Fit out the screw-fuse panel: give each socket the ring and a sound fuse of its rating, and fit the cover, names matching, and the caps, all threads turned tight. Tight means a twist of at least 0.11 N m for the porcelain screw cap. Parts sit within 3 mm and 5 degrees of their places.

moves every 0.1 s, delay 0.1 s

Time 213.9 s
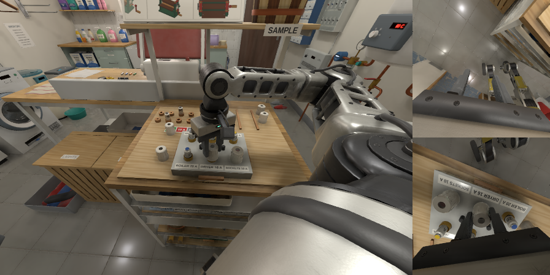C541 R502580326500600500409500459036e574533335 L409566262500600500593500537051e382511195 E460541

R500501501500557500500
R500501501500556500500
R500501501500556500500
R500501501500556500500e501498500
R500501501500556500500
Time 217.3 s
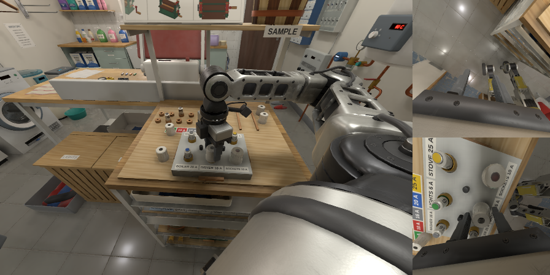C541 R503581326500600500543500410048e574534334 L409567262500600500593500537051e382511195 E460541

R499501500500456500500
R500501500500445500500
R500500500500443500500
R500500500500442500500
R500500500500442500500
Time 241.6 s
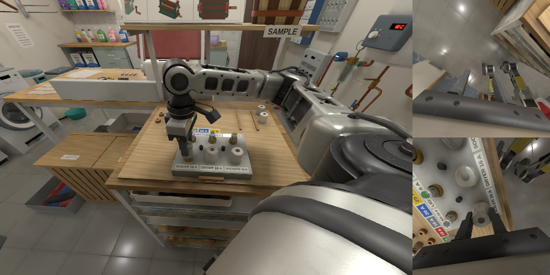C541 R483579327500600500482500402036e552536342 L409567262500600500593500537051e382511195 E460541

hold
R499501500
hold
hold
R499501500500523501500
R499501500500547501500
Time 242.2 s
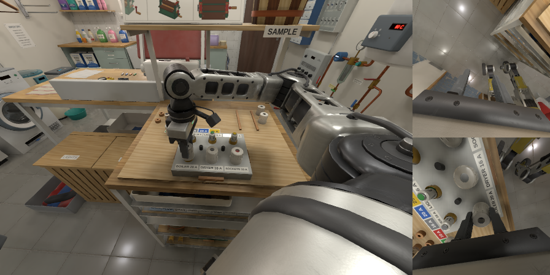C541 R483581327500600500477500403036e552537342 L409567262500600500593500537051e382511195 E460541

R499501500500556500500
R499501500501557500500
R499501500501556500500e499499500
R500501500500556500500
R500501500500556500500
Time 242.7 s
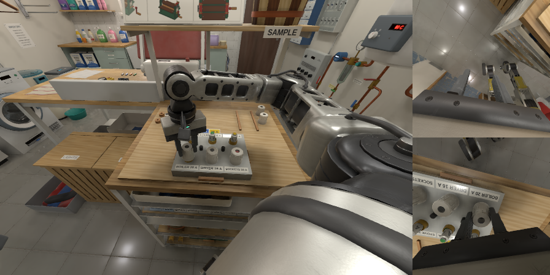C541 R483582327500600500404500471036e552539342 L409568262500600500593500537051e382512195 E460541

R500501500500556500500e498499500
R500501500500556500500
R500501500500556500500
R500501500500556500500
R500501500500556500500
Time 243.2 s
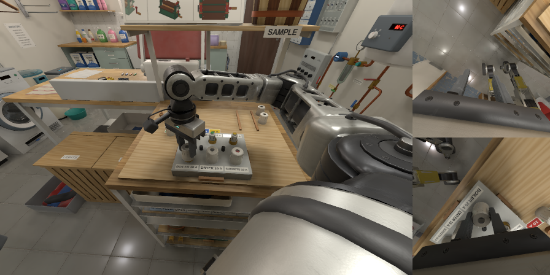C541 R483581327500600500429500570036e552538342 L409568262500600500593500537051e382511195 E460541

R500501500500556500500e499499500
R500501500500556500500
R501501500500556500500
R500501500500556500500
R500501499500556500500e499499500
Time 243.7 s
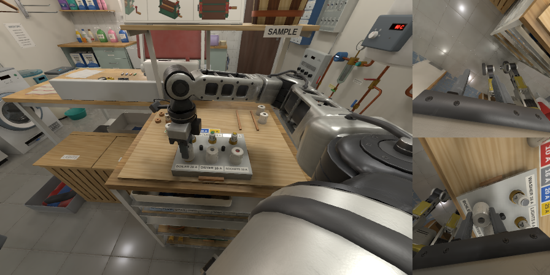C541 R483581327500600500528500596036e552538342 L409567262500600500593500537051e382511195 E460541

R500501499500555500500
R500501499500555500500
R500501499500556500500
R500501499500556500500e500498500
R500501499500556500500
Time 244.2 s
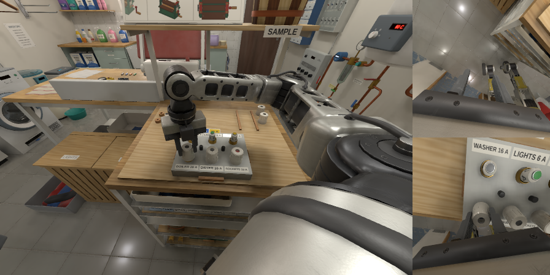C541 R483581327500600500598500522036e552539342 L409567262500600500593500537051e382511195 E460541

R500501499500556500500
R500501499500556500500
R499501499500555501500
R499501499500551501500e501499500
R499501499500532500500
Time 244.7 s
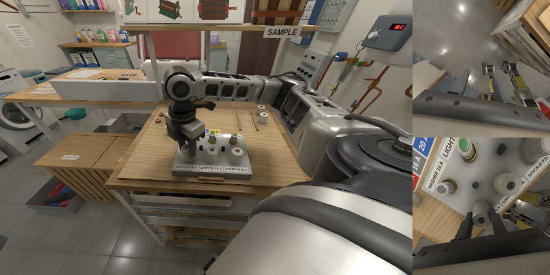C541 R483582327500600500567500426036e552539341 L409568262500600500593500537051e382511195 E460541

R499501499500511500500
R499501499500502501500
hold
hold
R500500500500500500500
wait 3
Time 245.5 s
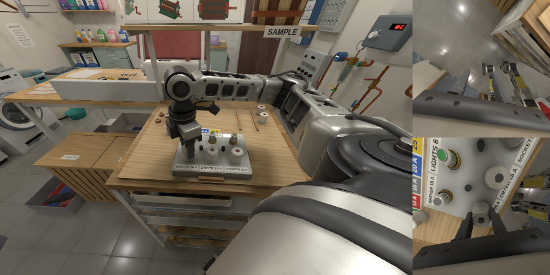C541 R483582327500600500551500414036e553538341 L409568262500600500593500537051e382511195 E460541

R500500500500500500512
hold
R500500500500498500500
R499500500500479500500
R499501500500456500500
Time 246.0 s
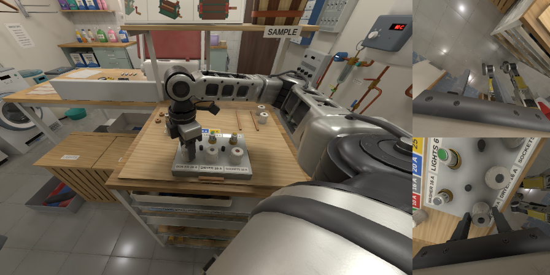C541 R483582327500600500556500417048e553538341 L409568262500600500593500537051e382511195 E460541

R499501500500445500500
R500500499500443500500
R500500499500442500500
R500500500500442500500e500498500
R500500500500442500500
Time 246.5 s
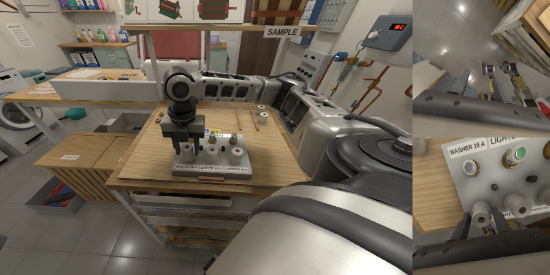C541 R483582327500600500600500507048e552539341 L409568262500600500593500537051e382511195 E460541

R500500500500442500500
R500501500500442500500
R500500500500442500500e499498500
R500500500500442500500
R500500500500443500500
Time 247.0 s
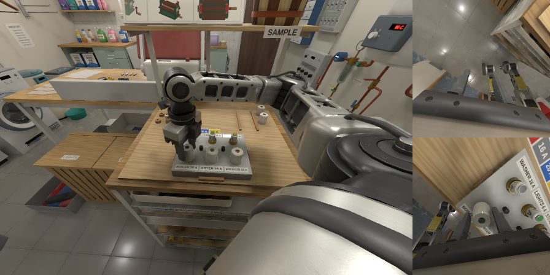C541 R483582327500600500538500593048e552539341 L409568262500600500593500537051e382511195 E460541

R500500500500443499500
R500500500500442499500
R500500500500442500500e500498500
R501500500500442500500
R501500500500442500500
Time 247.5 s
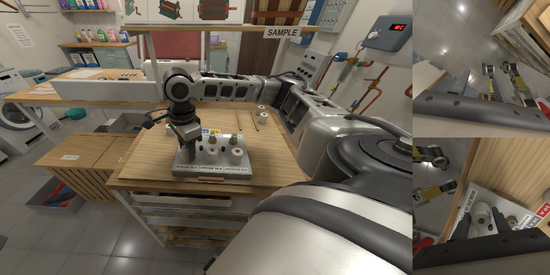C541 R483582327501600500435500576048e552539342 L409568262500600500593500537051e382512195 E460541

R500501500500442500500
R500500500500442500500e500498500
R500500500500442500500
R500500500500442500500
R499500500500442500500
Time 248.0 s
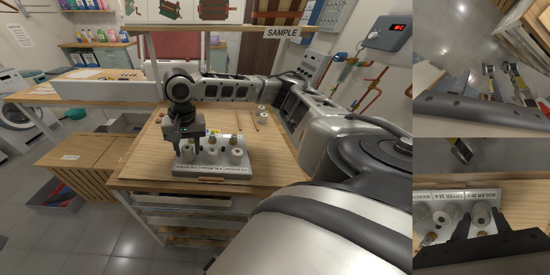C541 R483583327500600500403500475048e552538342 L409568262500600500593500537051e382511195 E460541

R499500500500442500500
R500500500500443500500e501497500
R500500500500443500500
R500500500500444500483
R500500500500462500500
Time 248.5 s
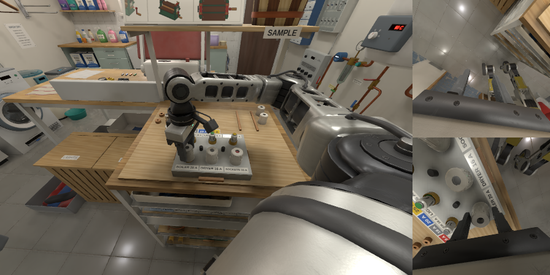C541 R483583327500600501479500402046e552538342 L409568262500600500593500537051e382512195 E460541

R500500499499485500500
hold
R500500499500501500494
R500500499500520500500
R500500499500544500500
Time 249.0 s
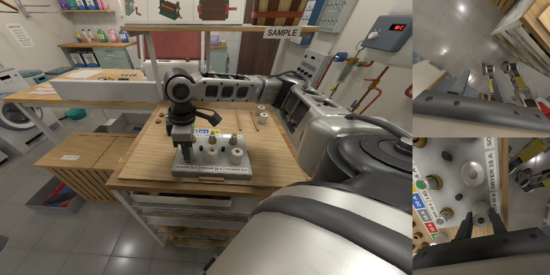C541 R483583327500600501498501400036e553538341 L409568262500600500593500537051e382512195 E460541

R500500499500555500500e499499500
R500500499500558500500
R500500499500559501500
R500500499500559501500
R500500499500559500500e501497501
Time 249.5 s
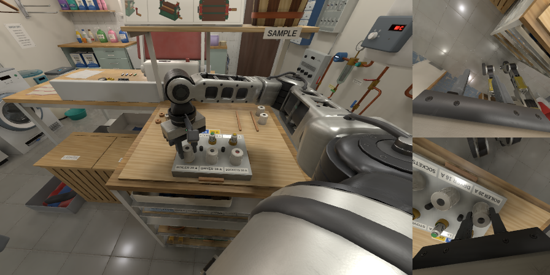C541 R483583327500600501412500452036e553539341 L409569262500600500593500537051e382512195 E460541

R500500499500559500500
R500500499500559500500
R500500499500558500500
R500500499500558500500
R500500499500558500500
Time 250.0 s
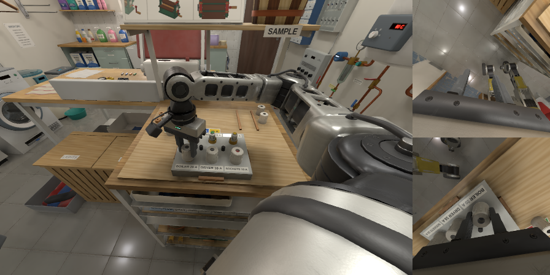C541 R483582327501600500418500557036e552538342 L409567262500600500593500537051e382511195 E460541

R499500499500558500500
R499500499500559500500e499499500
R499500499500559500500
R499500499500558500500
R500500499500558500500
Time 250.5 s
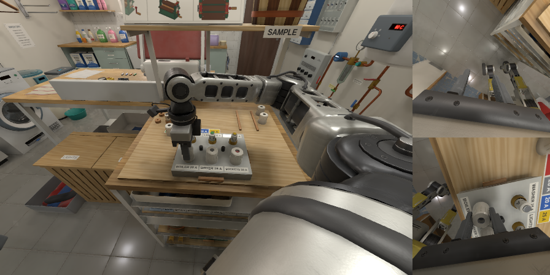C541 R483583327500600499515501599036e552539341 L409568262500600500593500537051e382511195 E460541

R500500499500558500500
R499500499500558500500e499499500
R499500500500558500500
R500500500500558500500
R500501500500558500500
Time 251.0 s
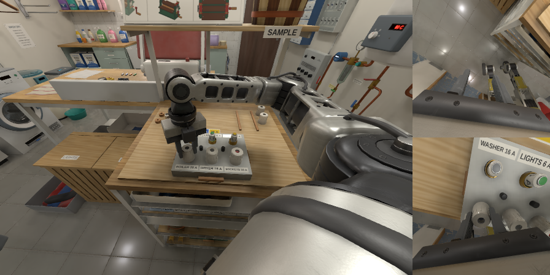C541 R483583327500600500595500531036e553539341 L409568262500600500593500537051e382511195 E460541

R500500500500558500500e499498500
R500500500500558500500
R500500500500558500500
R500500500500557500500
R500500499500538500500
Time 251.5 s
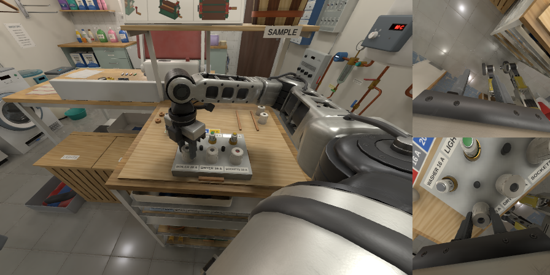C541 R483583327499600500570501429036e553539341 L409568262500600500593500537051e382511195 E460541

R500500499500515500500
hold
hold
R500500499500499500512
hold
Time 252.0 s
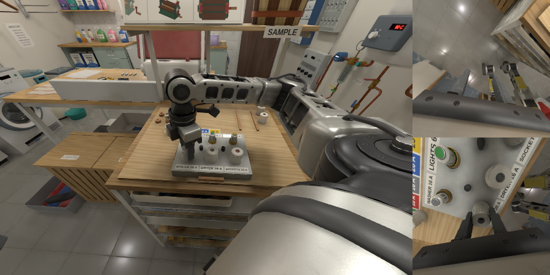C541 R483583327499600500551501414036e553540341 L409568262500600500593500537051e382511195 E460541

hold
hold
R500500501500499500500
R500500501500481500500
R500500500500457500500e499497500
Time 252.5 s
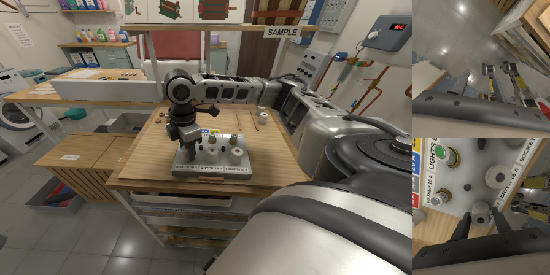C541 R483583327499600500553501415048e553540341 L409568262500600500593500537051e382511195 E460541

R500500500500445499500
R500500500500442500500
R500500500500442500500
R500500500500442500500
R500500500500442500500e499497500
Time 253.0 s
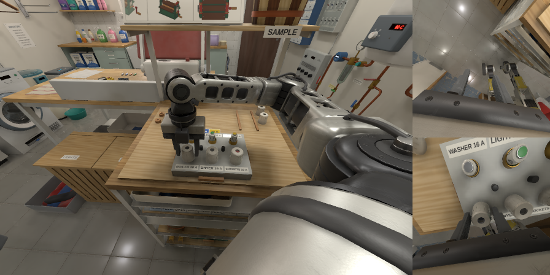C541 R483583327500600500600500507048e553540341 L409568262500600500593500537051e382511195 E460541

R500500500500443499500
R500500500500443499500
R500500500500442500500
R500500500500442500500
R500500500500442500500e500498500
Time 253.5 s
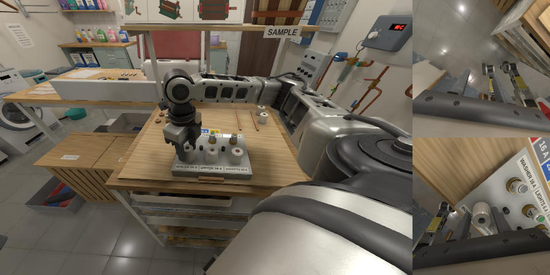C541 R483583327500600500539500592048e552539341 L409568262500600500593500537051e382511195 E460541

R500500500500442500500
R500500500500443500500
R500500500500443500500
R500499500500442500500e500498500
R500499500500442500500
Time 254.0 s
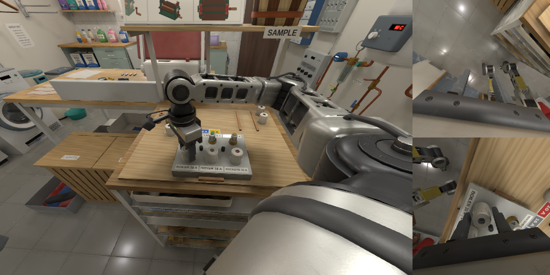C541 R483583327500600500444500583048e552539341 L409568262500600500593500537051e382512195 E460541

R501500500500442500500
R501500500500442500500
R500500500500442500500e502497501
R500500500500443500500
R500500500500443500500
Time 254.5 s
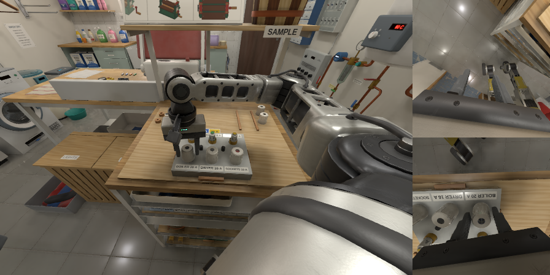C541 R483582327500600500403500476048e553537342 L409567262500600500593500537051e382511195 E460541

R500500500500442501500
R500500500500442500500
R500500500500442500500e501497500
R500500500500444500483
R500500500500462500500
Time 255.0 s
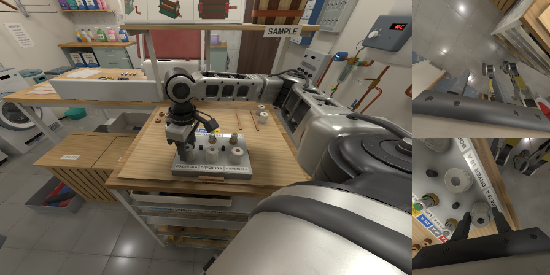C541 R483583326500600500468500405048e553537342 L409567262500600500593500537051e382511195 E460541

R500500500
hold
R500500499499501500494
R500500499499520500500
R500501499500543500500
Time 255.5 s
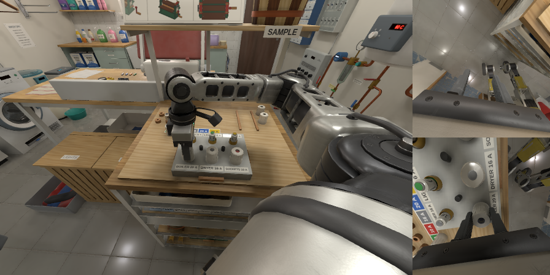C541 R483583327500600500496500400036e553538341 L409568262500600500593500537051e382511195 E460541

R500501499499555500500
R500501500499558500500
R500501500500558500500e500499500
R500501500500558500500
R500501500500558500500
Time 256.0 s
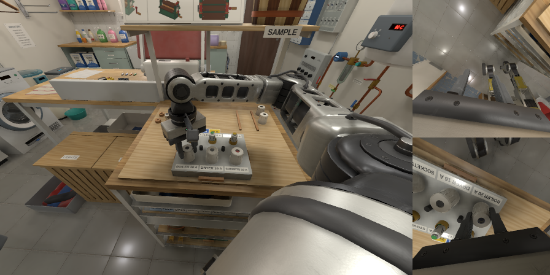C541 R483583327500600500417500444036e553538342 L409568262500600500593500537051e382511195 E460541

R500501500500558500500
R500501500500558501500e502498500
R500501500500558501500
R501501500500558500500
R501501500500557500500
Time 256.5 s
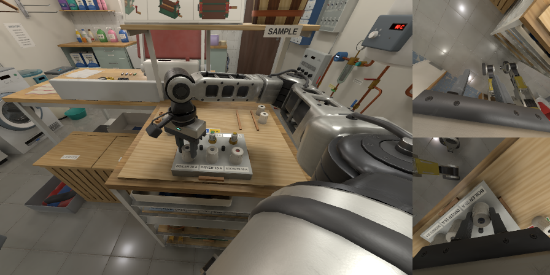C541 R483583327500600500419500559036e553538342 L409567262500600500593500537051e382511195 E460541

R501501500500557500500
R501501500500558500500
R501501500500558500500e502499500
R501501500501558500500
R501501499501558500500
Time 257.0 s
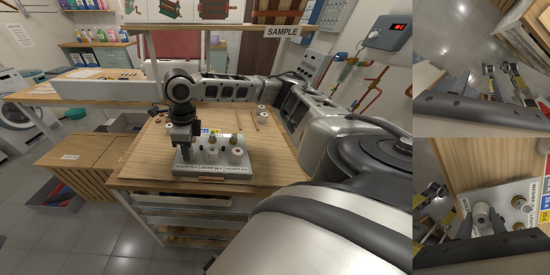C541 R483583327500600500516500599036e553539341 L409568262500600500593500537051e382511195 E460541

R501501499500558500500
R501501499500558500500
R501501499500558500500e501499500
R501501499500558500500
R501501499500558499500
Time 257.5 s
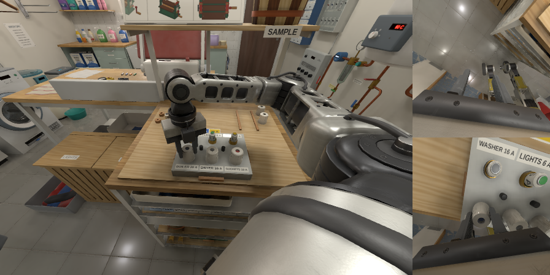C541 R483583327500600500592500540036e553539341 L409568262500600500593500537051e382511195 E460541

R501501499500557499500
R501501499500557500500
R500501499500558500500e500499500
R500501499500556499500
R500500499500538500500
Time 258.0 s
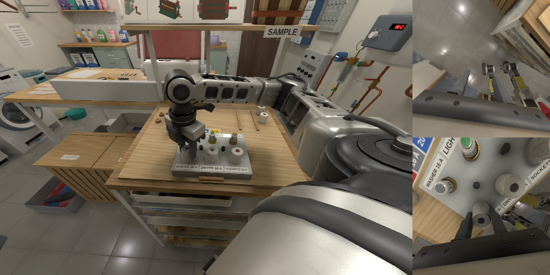C541 R483583327500600500569500428036e553540341 L409568262500600500593500537051e382511195 E460541

R500500499500515500500
hold
hold
R500500499500500500512
hold
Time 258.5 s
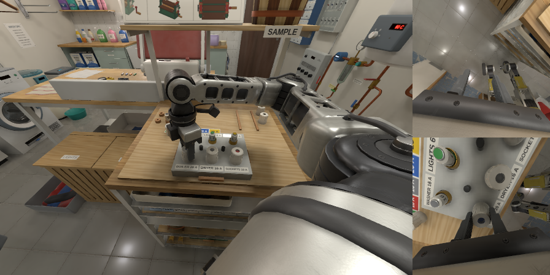C541 R483583327500600500550500414037e553540341 L409568262500600500593500537051e382511195 E460541

hold
hold
R500500500500490500500
R500500500500468500500
R500500500500450500500
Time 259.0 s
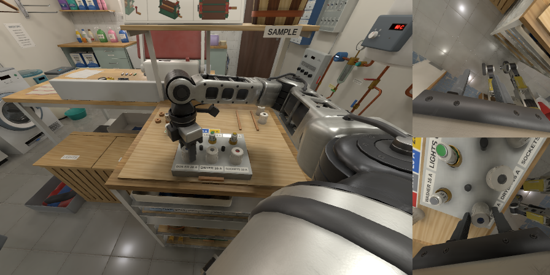C541 R483584327500600500561500421048e553540341 L409568262500600500593500537051e382511195 E460541

R500500500500443500500
R500500500500442500500e498496500
R500500500500443500500
R500500501500443500500
R500500501500442500500
